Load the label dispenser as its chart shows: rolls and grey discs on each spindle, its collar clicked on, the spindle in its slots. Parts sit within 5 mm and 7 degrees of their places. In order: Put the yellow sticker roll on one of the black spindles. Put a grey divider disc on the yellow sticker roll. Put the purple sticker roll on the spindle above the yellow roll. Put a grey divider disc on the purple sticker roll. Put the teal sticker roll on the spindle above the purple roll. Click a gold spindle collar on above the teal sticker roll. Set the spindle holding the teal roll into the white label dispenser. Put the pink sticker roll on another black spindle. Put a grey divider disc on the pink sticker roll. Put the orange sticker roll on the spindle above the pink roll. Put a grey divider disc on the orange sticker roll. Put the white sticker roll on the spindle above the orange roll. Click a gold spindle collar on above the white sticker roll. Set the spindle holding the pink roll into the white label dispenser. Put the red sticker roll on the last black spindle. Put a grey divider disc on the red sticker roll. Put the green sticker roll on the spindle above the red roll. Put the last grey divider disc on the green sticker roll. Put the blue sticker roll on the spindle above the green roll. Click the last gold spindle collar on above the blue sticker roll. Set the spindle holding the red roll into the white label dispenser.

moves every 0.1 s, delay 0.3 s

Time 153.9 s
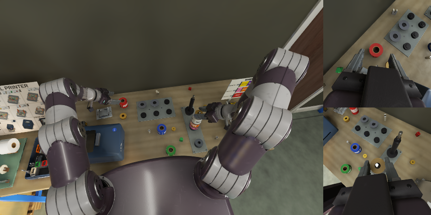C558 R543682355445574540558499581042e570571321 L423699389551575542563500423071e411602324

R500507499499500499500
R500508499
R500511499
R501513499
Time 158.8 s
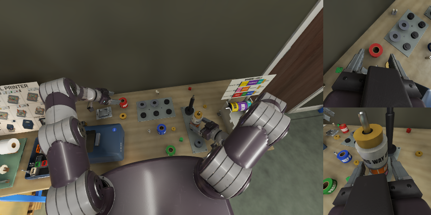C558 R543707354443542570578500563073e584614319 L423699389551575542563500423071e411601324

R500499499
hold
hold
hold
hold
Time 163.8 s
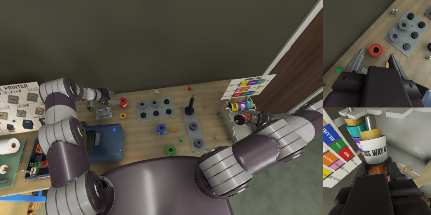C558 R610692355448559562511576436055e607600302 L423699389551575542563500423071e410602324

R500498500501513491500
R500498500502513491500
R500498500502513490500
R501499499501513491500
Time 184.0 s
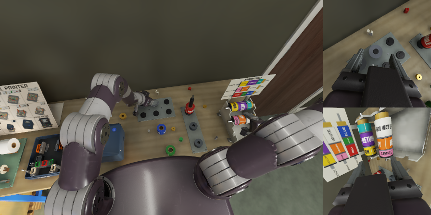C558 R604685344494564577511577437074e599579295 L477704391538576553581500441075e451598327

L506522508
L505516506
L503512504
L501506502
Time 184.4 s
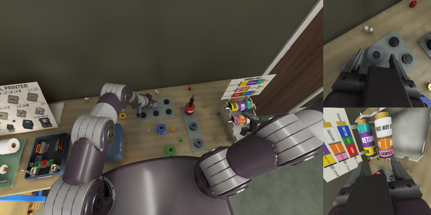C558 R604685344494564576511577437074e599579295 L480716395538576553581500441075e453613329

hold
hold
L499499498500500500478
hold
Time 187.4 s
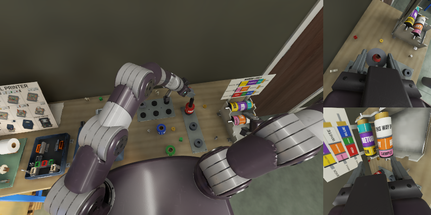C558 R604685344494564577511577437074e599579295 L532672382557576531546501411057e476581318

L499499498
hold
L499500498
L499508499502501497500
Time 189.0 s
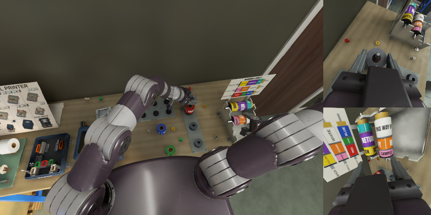C558 R604685344494564577511577437074e599579295 L539686380567568531541501409057e478595321

hold
hold
L498498499
hold
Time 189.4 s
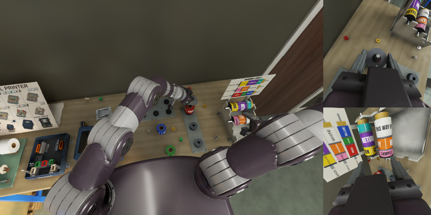C558 R604685344494564577511577437074e599579295 L539689380562573529542501409057e480596321

hold
L499505498500500501500
L499513498
L499521499499500501500
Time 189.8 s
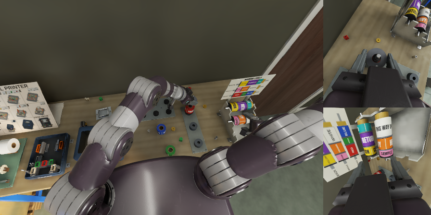C558 R604685344494564577511577437074e599579295 L539689380562573529542501409057e480596321

L499525499499500502500
L499523499500500502500
L499518499500500501500
L499512498
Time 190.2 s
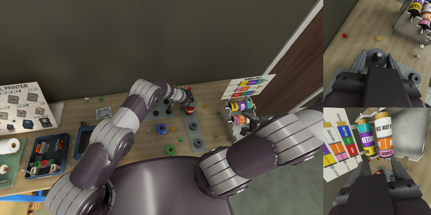C558 R604685344494564577511577437074e599579295 L539693380561574529542501409057e480601322

L499508498500500500512
L499504498
L499500499
hold
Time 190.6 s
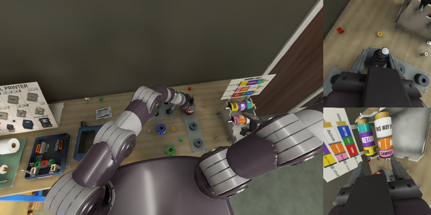C558 R604685344494564577511577437074e599579295 L539703380559576528541501409057e481609322

hold
hold
L493493496
L487487492
L480482485500501500500
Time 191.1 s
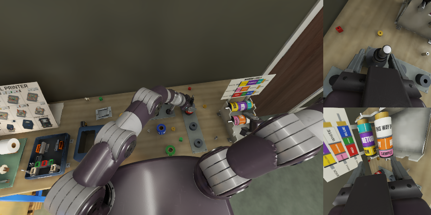C558 R604685344494564577511577437074e599579295 L539705380559576527541501409069e481611322

L474481476500502500500
L472486466500504500500
L472492459500505500500
L472496455499505500500
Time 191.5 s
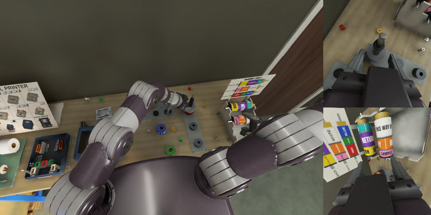C558 R604685344494564577511577437074e599579295 L534700377559576527541501409069e479602322

Re499501500 L473498454499506500500e491481497
L474500454499506500500
L474501454499506500500
L474503452499506500500
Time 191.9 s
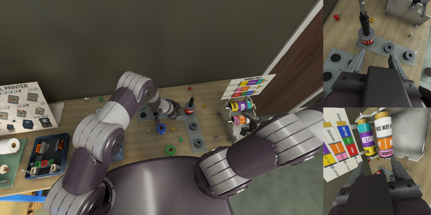C558 R604685344494564577511577437074e599579295 L523696361561576524535501406069e474589319

L475503453500505500500
L476504453500505500500
L476506453499506500500
L478508456499506500500
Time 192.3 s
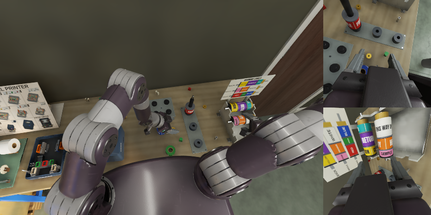C558 R604686344494564577511577437074e599580295 L510697339563576518526501404069e470585318

L482509460500505500500
L487509470500503500500
L493507480499502500500
L496504489
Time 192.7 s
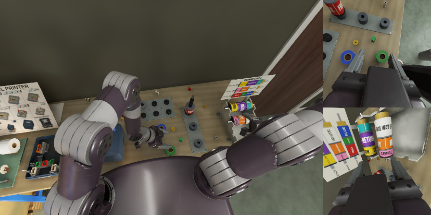C558 R604686345494564577511577437074e599580295 L501700320564576513519501402069e465586317

L498501496500501500500
L499499499
hold
hold
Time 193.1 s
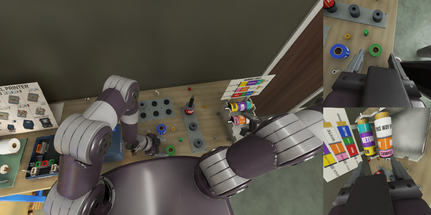C558 R604686345494564577511577437074e599580295 L498703313564576511516500401069e464590317

hold
L503508500
L508517502
L512526503
L514531503
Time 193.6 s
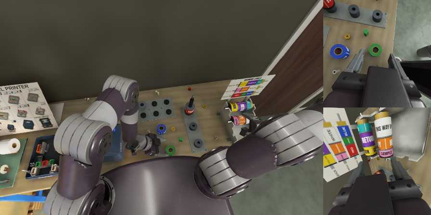C558 R604686345494564577511577437074e599580295 L499703313564576511516500401069e464590317

L513528502
L510521501
L507515500
L505512500
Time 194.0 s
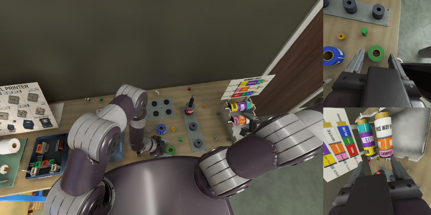C558 R604686344494564577511577437074e599580295 L504715314564576510516500401069e470601318

L503506500
hold
hold
L499500499500500499481
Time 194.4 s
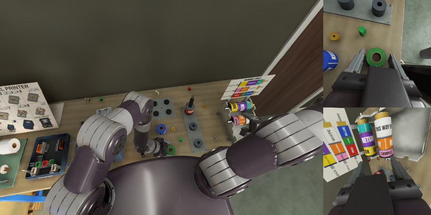C558 R604686345494564577511577437074e599580295 L507722315565576511516500401069e474609317

hold
L499499499500500500500
hold
hold
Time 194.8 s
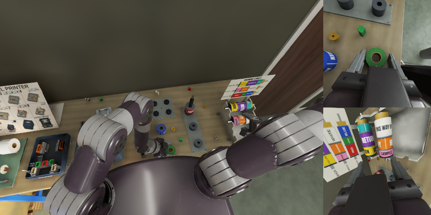C558 R604686345494564577511577437074e599580295 L508722315565575511516500401054e474610317

L499499499500500500496
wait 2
L500491501
L501481503500499500500
L504471508500498500500
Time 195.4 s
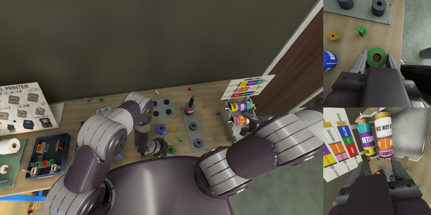C558 R604686345494564577511577437074e599580295 L508722314565576510516500401054e474610317

L508464516500497500500
L511461523500497499500
L513461528500496499500
L515462531500496500500
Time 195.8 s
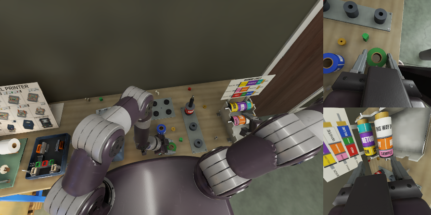C558 R604686345494564577511577437074e599580295 L509713318564576512518500402054e474602316

L516463533500496500500
L516464533500496500500
L516466534500496499500
L516467535501496499500
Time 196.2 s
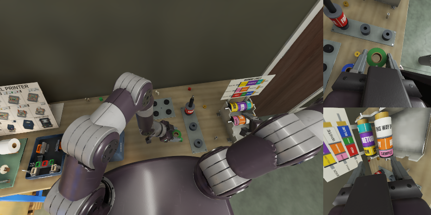C558 R604686345494564577511577437074e599580295 L515696331563576516524500403054e474585314

L517468536501496500500
L518470537501495500500
L518472539500495499500
L519476540500496499500
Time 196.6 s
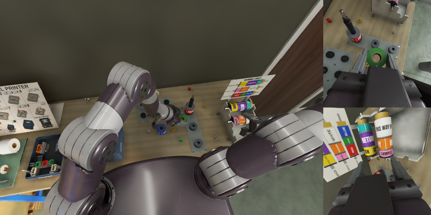C558 R604686345494564577511577437074e599580295 L523681347563575520530500405054e474574312

L519480541501496500500
L518489539501495500500
L517497535500496499500
L513501526500497499500
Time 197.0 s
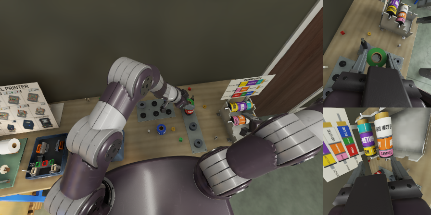C558 R604686344494564577511577437074e598580295 L531671365561576523536500407054e475571313

L507503517
L503502507
L500500500500499499500
L499499498
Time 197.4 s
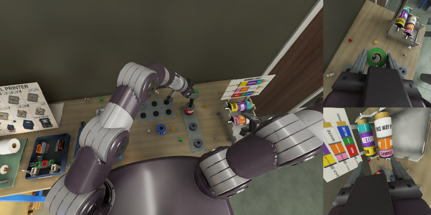C558 R604686344494564576511577437074e598580295 L538670379560576527540500409054e477579317

L499500498500500500500
hold
hold
L499509498502500498500
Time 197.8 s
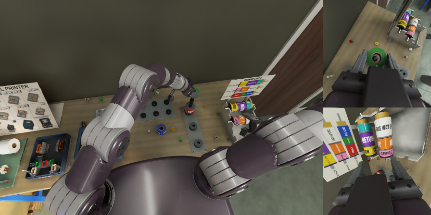C558 R604686344494564577511577437074e598580295 L539670380560575527541500409054e478581318

L499519498503500495500
L499521498503500493500
L498519499503500493500
L497514499503500496500
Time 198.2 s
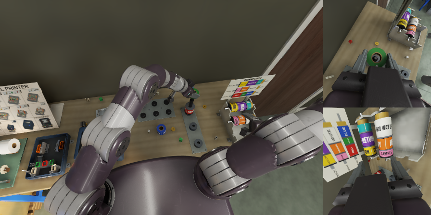C558 R604686344494564577511577437074e598580295 L539673380562574528541501409054e478582318

L497511498
L498507497
L499504498
L501503499
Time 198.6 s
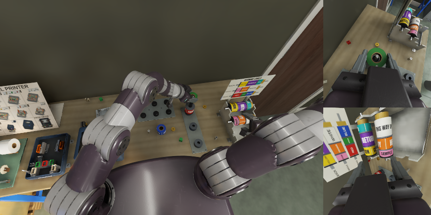C558 R604686344494564577511577437074e598580295 L538681380567568531541501409054e478590320

L502502500
L502504500498500504500
L500505499496500508500
hold
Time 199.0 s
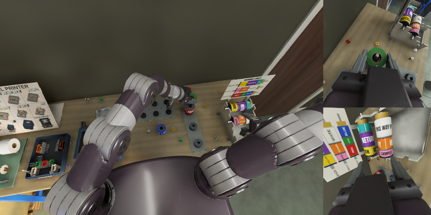C558 R604686344494564577511577437074e598580295 L539684380567568531541501409054e478592321

hold
hold
L498505499500500501500
L499513499
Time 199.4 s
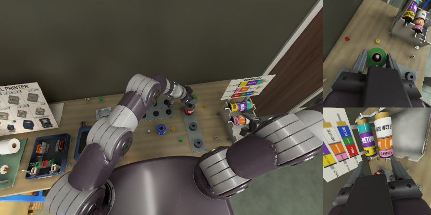C558 R604686344494564577511577437074e598580295 L539686380562573528541501409054e479593321

L499520499499500502500
L499524499
L499521499500500501500
L499516499500500501500
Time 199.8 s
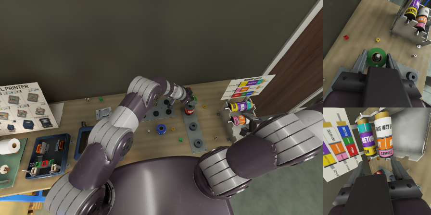C558 R604686344494564577511577437074e598580295 L539690380561574528541501409054e480596321

L499512499
L499509498500500500511
L499504498
hold
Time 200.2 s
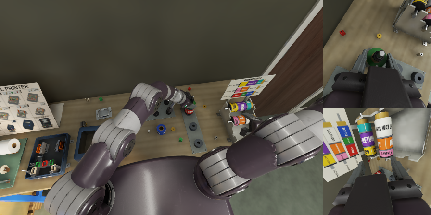C558 R604686344494564577511577437074e598580295 L539699380559576527541501409054e481604322

hold
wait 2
L492492496
L485486493500499500510
L473482493500498500500
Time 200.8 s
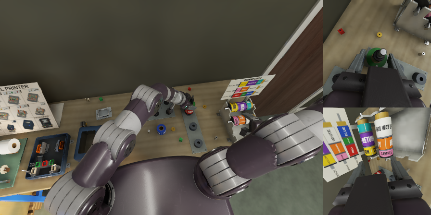C558 R604686344494564577511577437074e598580295 L539701380559576527541500409065e481607322

L461483494500497500500
L452488497500497500500
L447495501500496500500
L445499504500495500500
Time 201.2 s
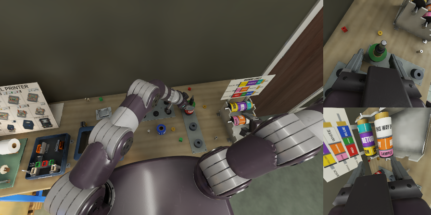C558 R603686344494564577511577437074e598580295 L532696378559576528542500409075e478599322

L445501505500495500500
L445503505500495500500
L445504505500495500500
L445504506500495500500
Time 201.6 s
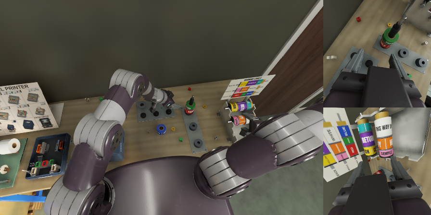C558 R604686344494564577511577437074e599580295 L514693379557576531547501412075e466591325

L445506507500495501500
L446507507500495501500
L447507507500495500500
L450510508500495500500
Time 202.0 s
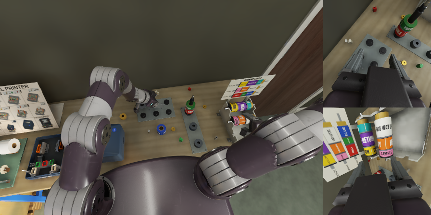C558 R604686344494564577511577437074e599580295 L487695382555575536554500416075e451590327

L456511508500495500500
L466510507500496500500
L478508505
L490504502
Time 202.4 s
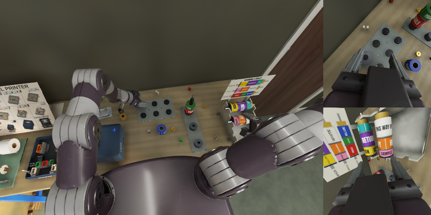C558 R604686344494564577511577437074e599580295 L464699385552575540560500420075e436594329

hold
L499499499500499500500
hold
L500501499
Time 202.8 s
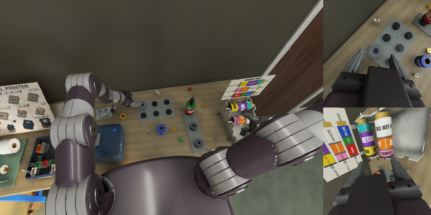C558 R604686344494564577511577437074e599580295 L454703388551575541563500422075e430599329

L503508501
L506516504
L510526507
L512533508
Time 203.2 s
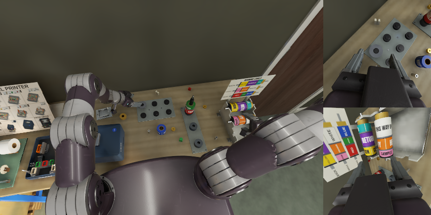C558 R604686344494564577511577437074e599580295 L454703388551575542564500423075e430599329

L511529508
L508522506
L506516505
L505513503
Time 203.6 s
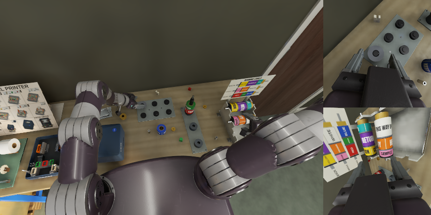C558 R604686344494564577511577437074e599580295 L458714391551576541563500423075e433611330

hold
L500501499
hold
L499499499500500500479
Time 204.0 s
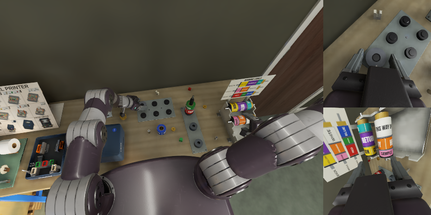C558 R604686344494564577511577437074e599580295 L462723393551576541563500423075e435622330

hold
hold
hold
hold
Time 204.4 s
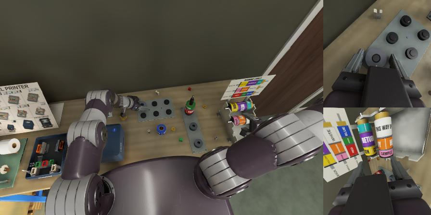C558 R604686344494564577511577437074e599580295 L462723394551576541564500423073e436622330

L500499499501500500493
L500499499501500500504
L499500499500500500500
hold
hold
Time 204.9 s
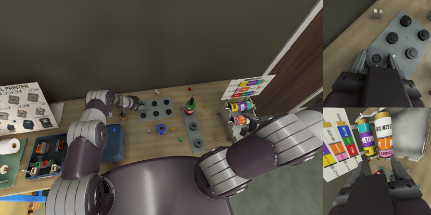C558 R604686344494564577511577437074e599580295 L462723394551575542563500423059e436622330

hold
L500490499
L502479498
L507465497500502500500
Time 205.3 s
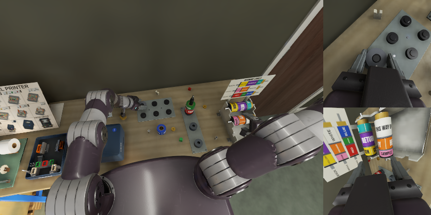C558 R604686344494564577511577437074e599580295 L462723394551575542563500423059e435622330

L514456495500504500500
L522453494500504500500
L529454493499505500500
L535457492499505499500
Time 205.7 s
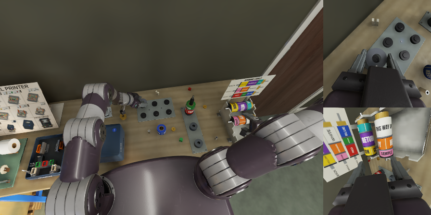C558 R604686344494564577511577437074e599580295 L464712393551575541562501422059e437613330

L538460492500505499500
L541463491500505499500
L544466491500505499500
L547470490500505500500
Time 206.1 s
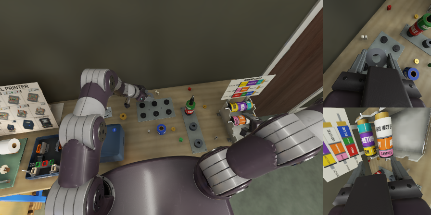C558 R604686344494564577511577437074e599580295 L475695391553576538558500419059e444594329

L548473490500504500500
L549478490500504499500
L551482490500505499500
L552486489500505499500
